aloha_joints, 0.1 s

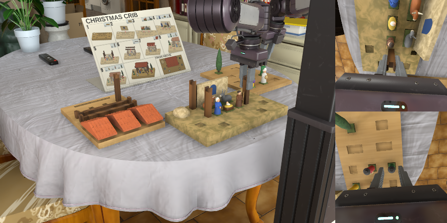R joints -9 -4 34 90 -25 -66 -10, 395 -387 864, 26 0 -97, -2 -100 0, 35. L joints -6 2 -67 86 29 -81 128, 214 -85 865, 0 1 -100, 100 -1 0, 17. Torso joints 946. Base. Camera -487 718 1252, 74 -52 -42, -58 -81 -2
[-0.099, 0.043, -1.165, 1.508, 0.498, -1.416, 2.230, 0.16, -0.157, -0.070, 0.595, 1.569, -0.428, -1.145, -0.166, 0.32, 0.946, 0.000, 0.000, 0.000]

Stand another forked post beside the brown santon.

[-0.099, 0.046, -1.169, 1.509, 0.500, -1.409, 2.232, 0.26, -0.157, -0.070, 0.595, 1.569, -0.428, -1.145, -0.166, 0.32, 0.945, 0.000, 0.000, 0.000]
